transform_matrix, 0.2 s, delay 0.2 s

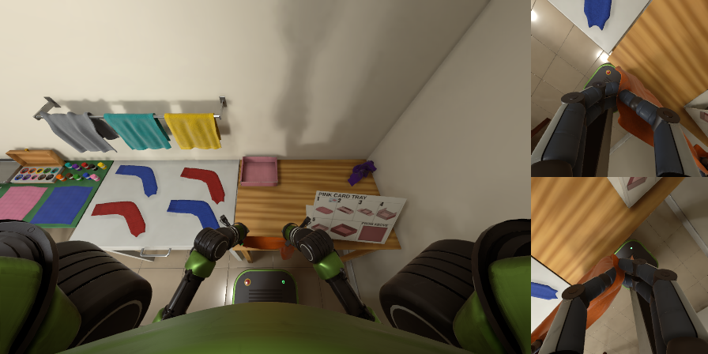R 278 -112 261, 11 -9 -99, -65 -76 0, 0, tips 0 -5 142, 12 7 144, -12 6 145. L 280 115 264, 11 8 -99, 58 -81 0, 0, tips 0 8 143, 12 -8 144, -12 -8 145. Base. Head 0 57. Camera 99 0 1020, 54 0 -84, 0 -100 0
right matrix: 0.754 -0.648 0.108 0.278 -0.642 -0.761 -0.088 -0.112 0.139 -0.003 -0.990 0.261; gripper: 0.000; thumb: 0.000 -0.005 0.142; index: 0.012 0.007 0.144; middle: -0.012 0.006 0.145
left matrix: 0.804 0.584 0.114 0.280 0.578 -0.812 0.078 0.115 0.138 0.003 -0.990 0.264; gripper: 0.000; thumb: 0.000 0.008 0.143; index: 0.012 -0.008 0.144; middle: -0.012 -0.008 0.145
base: 0.000 0.000 0.000
head: -0.001 1.002

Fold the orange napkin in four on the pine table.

right matrix: 0.757 -0.647 0.085 0.272 -0.643 -0.762 -0.075 -0.114 0.113 0.001 -0.994 0.210; thumb: 0.000 0.008 0.135; index: 0.012 -0.004 0.139; middle: -0.012 -0.004 0.139
left matrix: 0.806 0.584 0.097 0.274 0.580 -0.812 0.070 0.117 0.120 0.000 -0.993 0.212; thumb: 0.000 -0.006 0.135; index: 0.012 0.003 0.139; middle: -0.012 0.003 0.139
